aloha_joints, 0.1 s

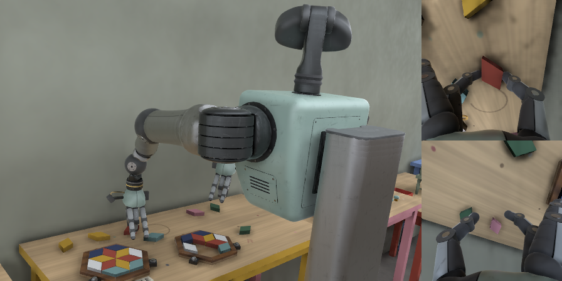R joints 100 40 -121 85 -66 10 15, 586 -301 110, 0 0 -100, -50 87 0, 46, tips 0 -33 145, 23 100 131, 0 31 147, -23 98 133. L joints 85 -5 -131 38 -59 27 -54, 662 70 20, -1 0 -100, 96 -29 -1, 36, tips 0 28 145, 23 -102 130, 0 -25 147, -23 -102 130. Torso joints 836. Base. Camera -505 818 646, 72 -67 -20, -67 -74 10
[1.487, -0.089, -2.289, 0.667, -1.021, 0.478, -0.939, 0.28, 0.000, 0.028, 0.145, 0.023, -0.102, 0.130, 0.000, -0.025, 0.147, -0.023, -0.102, 0.130, 1.751, 0.692, -2.110, 1.480, -1.157, 0.169, 0.267, 0.37, 0.000, -0.033, 0.145, 0.023, 0.100, 0.131, 0.000, 0.031, 0.147, -0.023, 0.098, 0.133, 0.836, 0.000, 0.000, 0.000]

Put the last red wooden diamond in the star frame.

[1.521, -0.066, -2.261, 0.725, -1.041, 0.457, -0.928, 0.16, 0.000, 0.022, 0.143, 0.023, -0.096, 0.135, 0.000, -0.015, 0.144, -0.023, -0.096, 0.135, 1.752, 0.693, -2.110, 1.480, -1.157, 0.169, 0.267, 0.37, 0.000, -0.033, 0.145, 0.023, 0.103, 0.129, 0.000, 0.031, 0.147, -0.023, 0.103, 0.129, 0.836, 0.000, 0.000, 0.000]
